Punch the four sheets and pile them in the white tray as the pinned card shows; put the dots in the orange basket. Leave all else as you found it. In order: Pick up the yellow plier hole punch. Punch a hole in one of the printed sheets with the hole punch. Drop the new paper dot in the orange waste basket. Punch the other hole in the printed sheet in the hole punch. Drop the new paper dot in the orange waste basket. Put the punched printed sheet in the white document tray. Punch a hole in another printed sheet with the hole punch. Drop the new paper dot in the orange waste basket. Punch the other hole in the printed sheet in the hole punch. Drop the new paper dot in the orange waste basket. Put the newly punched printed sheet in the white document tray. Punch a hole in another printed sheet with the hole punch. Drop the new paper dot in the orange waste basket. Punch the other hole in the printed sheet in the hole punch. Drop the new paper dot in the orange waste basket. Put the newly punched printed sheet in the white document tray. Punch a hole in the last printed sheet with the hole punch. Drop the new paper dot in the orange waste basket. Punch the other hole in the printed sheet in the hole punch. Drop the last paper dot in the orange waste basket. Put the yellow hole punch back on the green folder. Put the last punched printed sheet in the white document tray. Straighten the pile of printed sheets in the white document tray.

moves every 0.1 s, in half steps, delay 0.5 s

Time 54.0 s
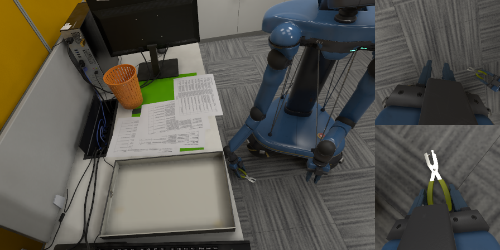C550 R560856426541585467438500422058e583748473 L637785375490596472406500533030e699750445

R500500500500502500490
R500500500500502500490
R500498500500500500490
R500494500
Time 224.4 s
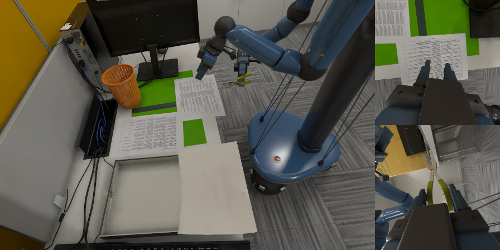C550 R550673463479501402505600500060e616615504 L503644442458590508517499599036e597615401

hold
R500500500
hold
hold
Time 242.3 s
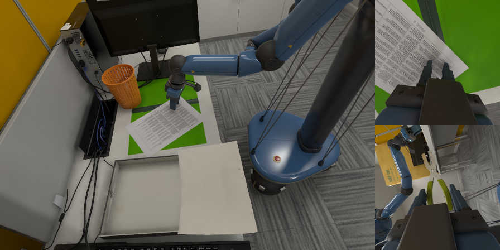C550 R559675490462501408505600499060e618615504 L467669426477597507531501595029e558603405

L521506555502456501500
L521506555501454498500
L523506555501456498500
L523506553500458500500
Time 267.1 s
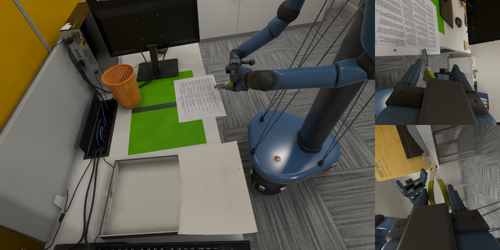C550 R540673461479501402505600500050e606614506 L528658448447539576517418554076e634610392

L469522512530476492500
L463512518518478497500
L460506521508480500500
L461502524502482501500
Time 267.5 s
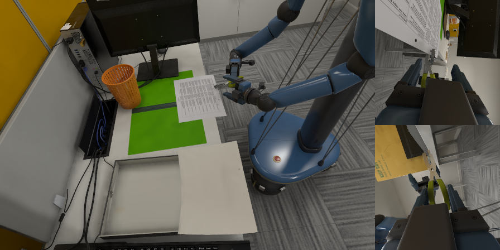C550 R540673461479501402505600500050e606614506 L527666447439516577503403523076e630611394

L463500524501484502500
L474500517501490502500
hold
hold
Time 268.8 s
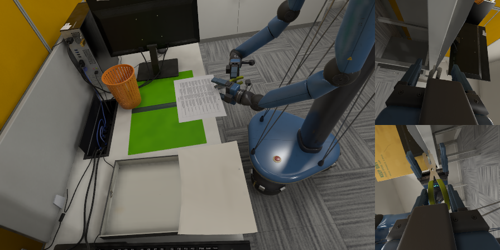C550 R540673461479501402505600500050e606614506 L513671454420502560499400501076e612615392

hold
hold
hold
hold
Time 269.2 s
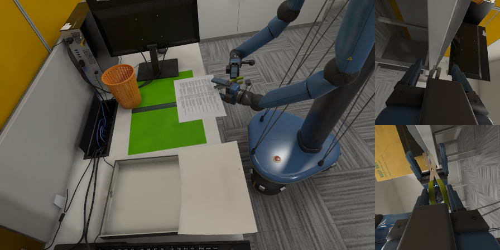C550 R540673461479501402505600500047e606614506 L513671454420502560499400501076e612615392

hold
R500500500500500500512 L512500493501504498500
L524498484499510498500
L529498482498512499500
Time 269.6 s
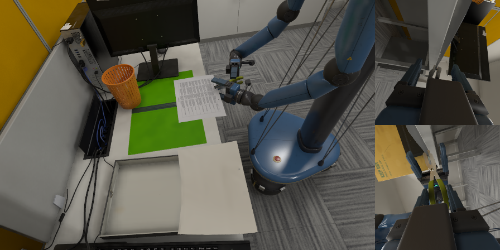C550 R540673461479500402505600499047e605614507 L513671454420502560499400501076e612615392

L529496482498512499500
L528498484499512498500
L528498484499512498500
L528498484498512499500
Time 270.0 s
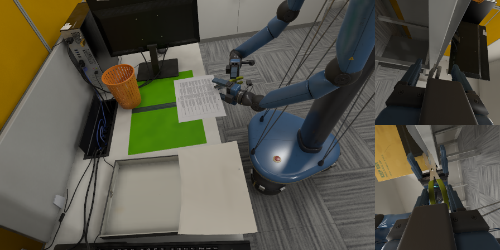C550 R540673461479501402505600499047e605614507 L515671453422503562498400501076e613615392

L526498483498512499500
L516498490
hold
hold
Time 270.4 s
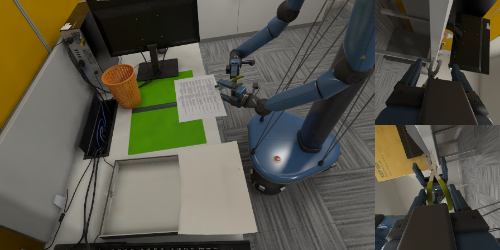C550 R540673461479501402505600499060e605614507 L522670449428505569497400503076e620614392

L500500500
L500500500500500500460
L500500500500500500460
L500500500500500500460
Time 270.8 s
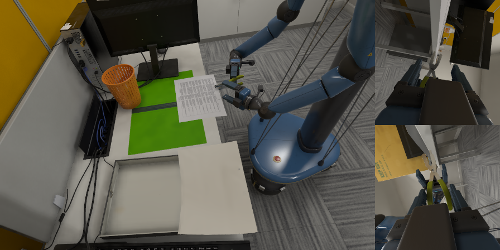C550 R540673461479501402505600499060e605614507 L526670446433506574496400504076e624613394

hold
L500498500500500500460
L500498500500500500460
L501500498500500500464
hold
L500500500
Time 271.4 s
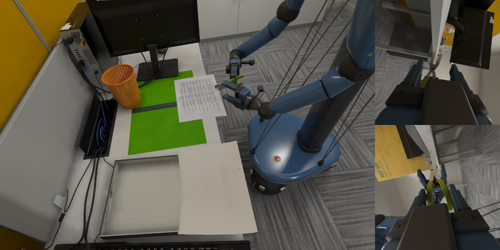C550 R540673461479501402505600499060e605614507 L526670446433506574496400504061e624613394

hold
L501496502496502501500
L505478506477510508500
L508460509456520514500
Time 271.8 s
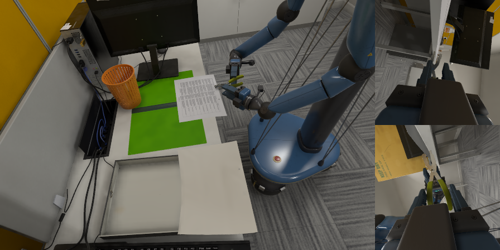C550 R540673461479501402505600499060e605614507 L526670446433506574496400504021e624613394

L508454507447524517500
L506454506445524517500
L503456505445522517500
L495456503444522518500
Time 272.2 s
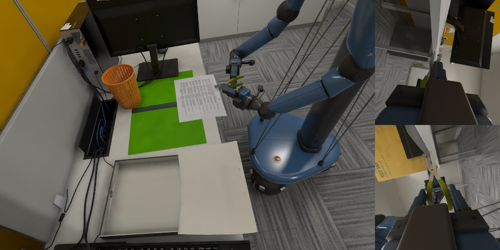C550 R540673461479501402505600499060e605614507 L526670447433506574497400506000e624613394

R506502502 L464458495445516517500
R515502505 L429462487447506515500
R527500506500502500500 L408466480452500514500
R536498507 L400468480454496513500
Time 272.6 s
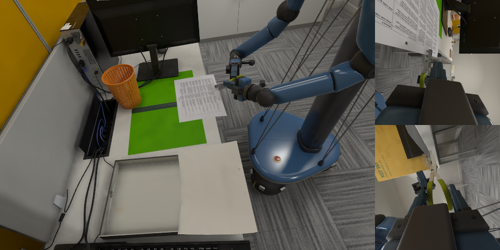C550 R540673461479500402505600499060e605614507 L528660448444529578511410541000e633610393

R539498508499502498500 L396468478456494514500
R538496507 L396468477456494514500
R524496503 L396468477456496514500
R508498500 L396466478459496512500
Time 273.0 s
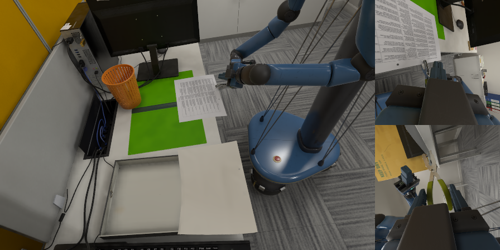C550 R541674461479500402505600499060e607615506 L520651447447553566526436572000e629612392

L395466480465496512500
L396466483472496510500
L397464487481496509500
R500500500 L397464489491498508500
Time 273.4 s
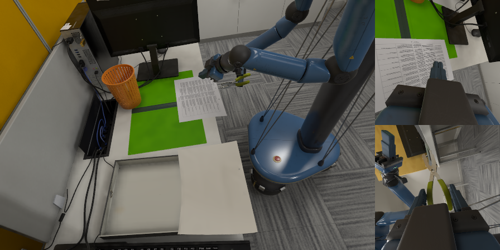C550 R550673463477500403506600499060e617615504 L494643441439567541529471591000e604615397

L396464491498500508500
L397464494500500506500
L397466496500500506500
L396468497502500507500
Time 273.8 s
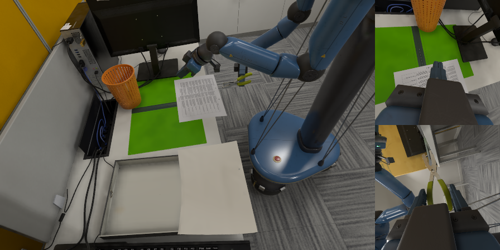C550 R550673463477500403506600499060e617615504 L474637437433570524528494596000e588614401

L403474502
L412482507501500502500
L423494514501500502500
L430502518
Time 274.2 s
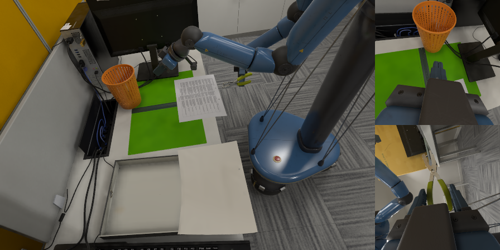C550 R550673463477500403506600499060e617615504 L448628435429567520527500596000e563606406

L433504521
L439506521
L465504512
L490502505
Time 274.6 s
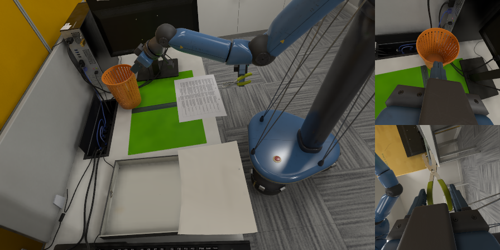C550 R550673463477500403506600499060e617615504 L428623435427565520527500596000e549597408

hold
hold
hold
hold
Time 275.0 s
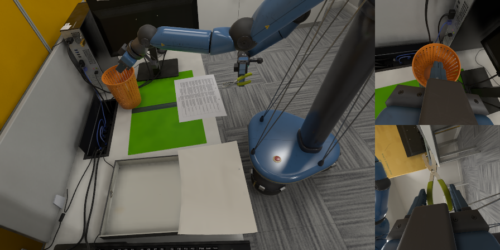C550 R550673463477500403506600499060e617615504 L413623438426565520527500596000e535583411

hold
L502502501
hold
hold
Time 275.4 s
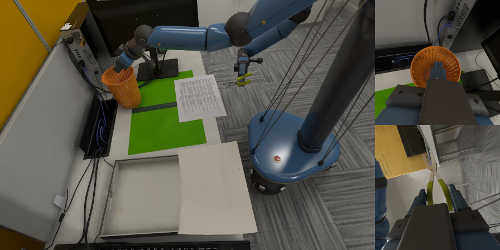C550 R550673463477500403506600499060e617615504 L412624439426565521527500596000e533581411

hold
hold
L500500500500500500536
hold
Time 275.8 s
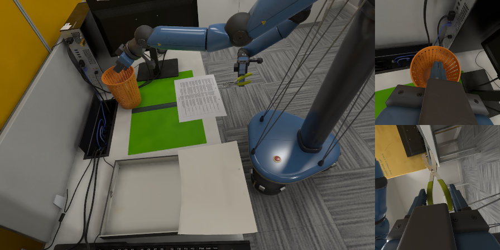C550 R550673463477500403506600499060e617615504 L412624439427565521527500596000e533581411

L500498500
hold
hold
hold
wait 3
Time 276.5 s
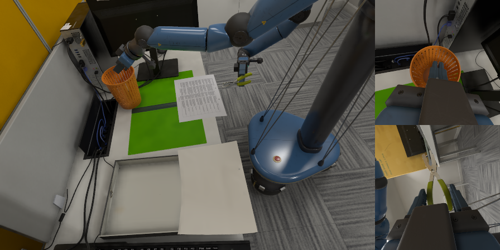C550 R550673463477500403506600499060e617615504 L412624439426565521527500596011e533581411

hold
L518500495
L553498485
L578498476
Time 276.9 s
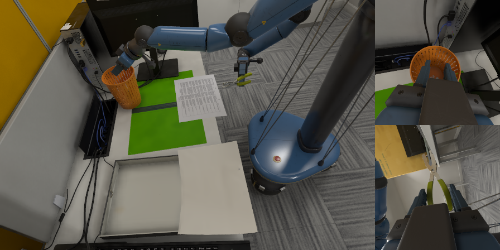C550 R550673463477500403506600499060e617615504 L412624439426565521527500596036e533581411

L592498472
L598500474501498498500
L601508483500498494500
L602518496497498491500
L601526504496496486500
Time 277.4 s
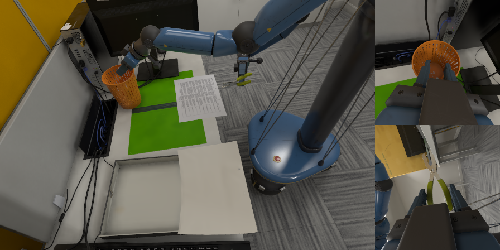C550 R550673463477500403506600499060e617615504 L419624437427565521527500596036e539588410

L601530510495496482500
L601534512496496480500
L602534515496496480500
L602534515496496480500
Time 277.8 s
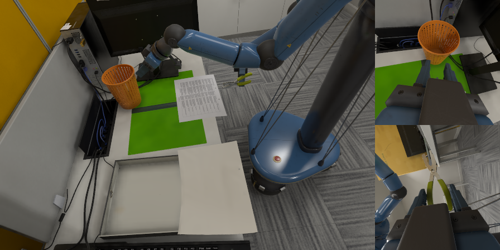C550 R550673463477500403506600499060e617615504 L441625433428567520526500597036e557603406

L602534515496494480500
L602534515496494480500
L602532515496496480500
L602532515496496480500
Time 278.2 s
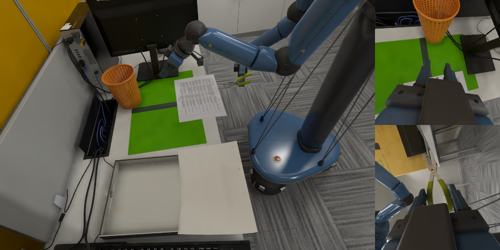C550 R550673463477500403506600499060e617615504 L464632435437576515523500597036e572610405

L602534515496496480500
L602534515496496478500
L603532513496496478500
L603532513496496480500
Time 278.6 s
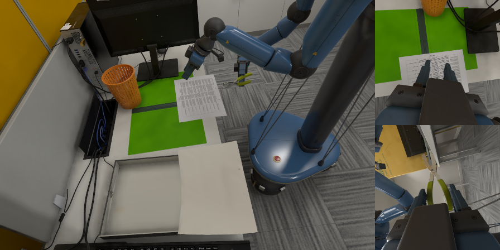C550 R550673463477500403506600499060e617615504 L489640439450586510519499598036e588614403

L592528514495496482500
L556516509
L518506503499498496500
hold
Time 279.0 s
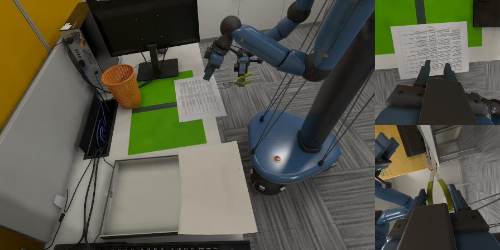C550 R550673463477500403506600499060e617615504 L509646442462592507516499599036e596615401

hold
hold
hold
hold
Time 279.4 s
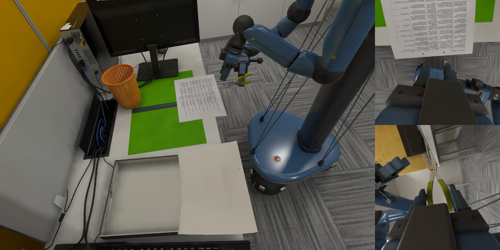C550 R550673463477500403506600499060e617615504 L524650445471596503513501599036e603615397

L501498498
hold
hold
R501498502 L500500500498504501524
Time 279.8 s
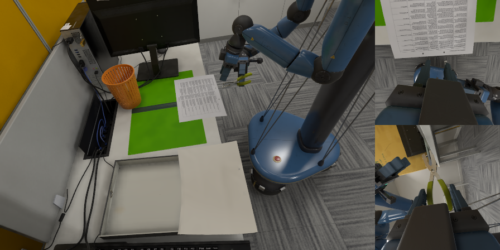C550 R550673463477500403506600499060e617615504 L524651445471596503513501599036e603615397

R508500521500504500500 L502506499485522508500
R515502540500508500500 L506512495473540515500
R517502547500510500500 L506512495465548519500
R517502547500508500500 L506512495464548520500
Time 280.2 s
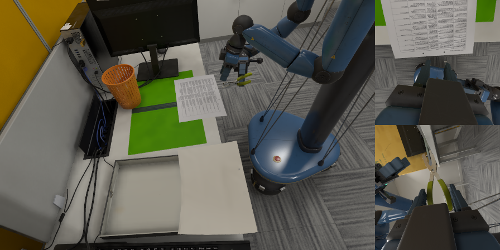C550 R550673463477500403506600499060e617615504 L524650445471596503513500599036e603615397

R517502547500508500500 L506514495464548520500
R517502547498510499500 L503514497465548519500
R517502547498510499500 L503512497465548519500
R515504546500508500500 L505510497465548519500
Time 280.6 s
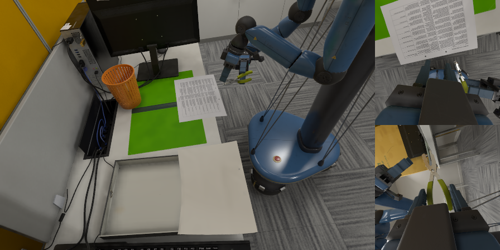C550 R552673469474501404506600499060e618615504 L525652444464593496532516593044e604615396

R515502546502508501500 L506510500465548519500
R516502545500508500500 L504514501464548520500
R511502526 L500520500465546525500
L496530499468540528500
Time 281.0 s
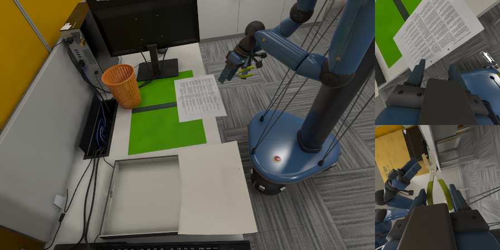C550 R556674480467500406506600498060e619615503 L526655443448584488558546567060e608615391

R500498500500500500500 L486546498477522535500
L477556499490508539500
L471542499497504530500
L465522498499502516500
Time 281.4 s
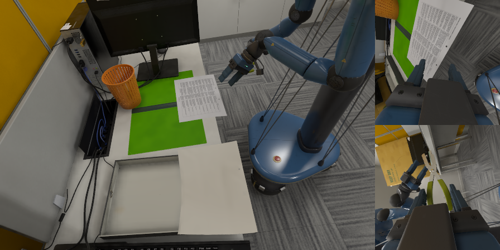C550 R559675490461500408506600498060e618615504 L526659443429569489567572521060e612614383

R500500500 L464510495500500508500
L466504496
L480500496499500502500
L494498498
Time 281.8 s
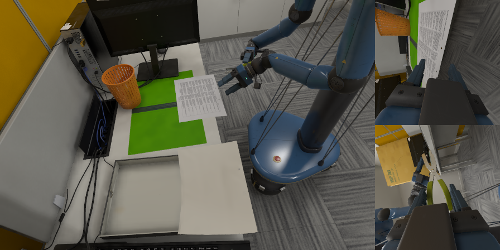C550 R559675490461500408506600498060e618615504 L522669443413548490548588505060e611614384

L500500500
hold
L500500500500500500460
L500500500500500500460
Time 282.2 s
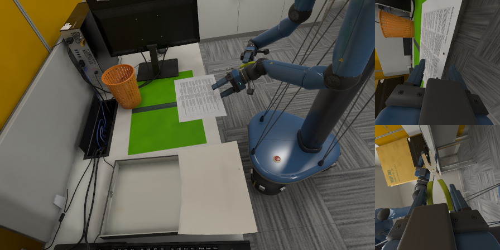C550 R559675490461500408506600498060e618615504 L515671442411545490544590505060e610615387

L500500500500500500460
L500498500500500500460
L500498500500500500460
hold
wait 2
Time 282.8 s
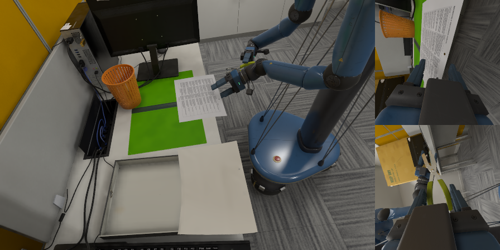C550 R559675490461500408506600498060e618615504 L515671442411544490544590505055e610615387

hold
hold
hold
hold
